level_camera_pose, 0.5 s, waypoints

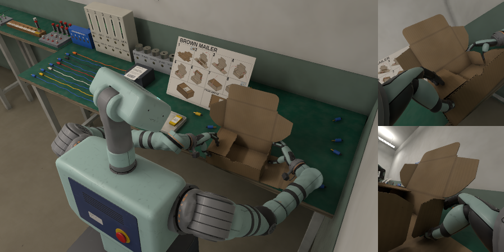R 288 1003 854, -61 60 52, 11 -58 81, 67, tips 15 5 106, 18 84 106, 3 85 105. L 47 959 849, 45 89 2, -57 30 -77, 45, tips 14 -13 105, 18 -65 105, 4 -75 101. Base. Camera 1037, -4 70 72, 100 5 0
R572751464439560552511442581067t500500500i500500500m500500500 L512740462545589502443530423045t500500500i500500500m500500500 B500500500

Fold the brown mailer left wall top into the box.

R572753464440561552509441580048t498513500i500490502m500492501 L512739463552585508450538422047t499504500i500496500m499507504
